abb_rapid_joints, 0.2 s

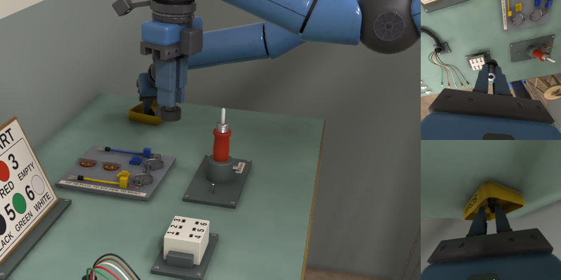R joints 27 34 40 -40 -58 76, 565 -601 24, 5 -64 -77, 100 7 0, 23. L joints -29 52 57 0 -109 160, 623 -85 240, 0 0 -100, -75 -66 0, 16. Torso joints 728. Base. Camera 816 876 593, -24 -88 -40, -97 24 5
T_ROB_R: MoveAbsJ [27.1,34.5,40.4,-40.2,-58.4,75.6], vmax, fine, tool0;
T_ROB_R: g_MoveTo 22.6;
T_ROB_L: MoveAbsJ [-29.0,51.8,56.8,-0.1,-108.6,160.0], vmax, fine, tool0;
T_ROB_L: g_MoveTo 15.5;
Set_torso [728.0];
Set_base [0.0,0.0,0.0];

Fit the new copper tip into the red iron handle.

T_ROB_R: MoveAbsJ [27.1,34.4,40.6,-40.1,-58.6,75.4], vmax, fine, tool0;
T_ROB_L: g_MoveTo 0.1;
Set_base [0.1,-0.1,0.0];
